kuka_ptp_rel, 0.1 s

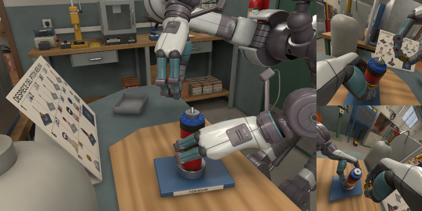R joints 146 32 -89 110 84 -67 44, 699 76 223, 0 0 -100, 78 62 0, 15, tips 21 39 153, 33 77 154, 9 74 155. L joints 79 66 -38 127 66 -50 77, 696 163 99, 7 -74 -67, -100 -10 0, 49, tips 22 -24 153, 34 -94 155, 10 -94 155. Torso joints 267. Camera 959 557 427, -37 -83 -41, -91 42 -4

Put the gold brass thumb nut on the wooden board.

R: PTP_REL {A1 -0.43, A2 -0.15, A3 -1.68, A4 1.31, A5 -3.08, A6 -1.16, A7 5.53}
R: GRIP(0.4)
L: PTP_REL {A1 -0.58, A2 0.00, A3 0.17, A4 0.91, A5 -2.93, A6 -0.69, A7 3.31}
L: GRIP(34.6)
